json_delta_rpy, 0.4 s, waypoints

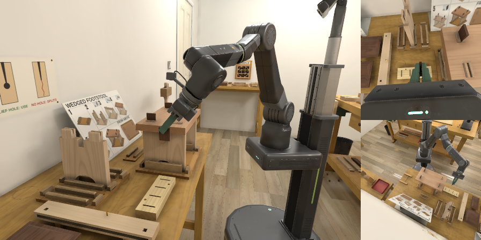R 646 383 225, 59 -19 -78, -31 -95 0, 5. Base. Camera 643 1052 441, -7 -96 -27, -100 7 1

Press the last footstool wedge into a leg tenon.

{"arm": {"position": {"x": -37.0, "y": -89.2, "z": 52.5}, "rotation": {"roll": 0.0, "pitch": -0.1, "yaw": -0.7}, "grip": 0.00}}
